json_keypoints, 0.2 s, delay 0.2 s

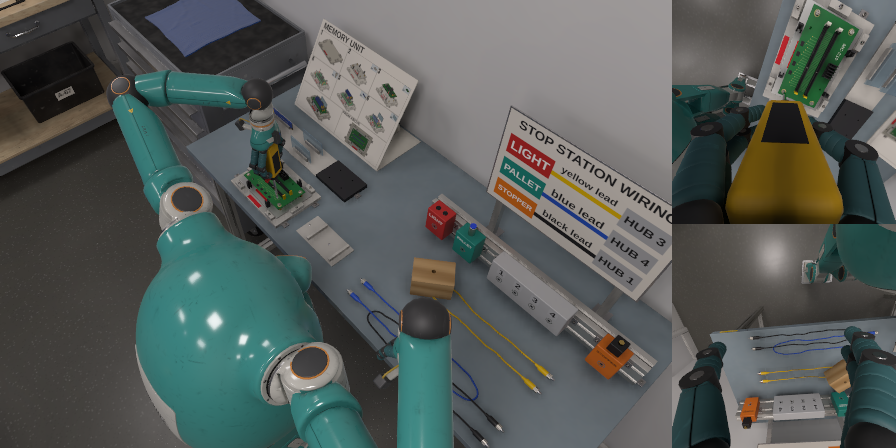R 170 -329 293, 1 0 -100, 0 100 0, 126, tips 0 -75 146, 12 74 147, -12 74 147. L 299 352 197, -1 -1 -100, 93 38 -1, 35, tips 0 27 145, 12 -26 146, -12 -25 146. Base. Camera -109 -533 1206, 34 50 -80, 79 -61 -4
{"right": {"points": [169.0, -329.3, 412.6, 169.7, -402.3, 292.6, 170.0, -256.2, 292.7], "thumb": [0.0, -74.9, 145.6], "index": [11.5, 73.7, 146.7], "middle": [-11.5, 73.7, 146.7]}, "left": {"points": [300.8, 352.7, 316.7, 325.1, 362.4, 196.4, 273.7, 341.6, 197.1], "thumb": [0.0, 26.9, 144.9], "index": [11.5, -25.9, 146.1], "middle": [-11.5, -25.4, 146.2]}, "base": [0.0, 0.0, 0.000]}

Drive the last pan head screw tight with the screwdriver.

{"right": {"points": [169.1, -329.2, 412.4, 169.8, -402.2, 292.4, 170.0, -256.1, 292.5], "index": [11.5, 73.6, 146.8], "middle": [-11.5, 73.6, 146.8]}, "left": {"points": [299.3, 347.8, 304.6, 316.2, 354.1, 184.3, 278.7, 338.9, 185.0], "thumb": [0.0, -3.5, 132.7], "index": [11.5, -1.7, 137.9], "middle": [-11.5, 0.6, 136.4]}}
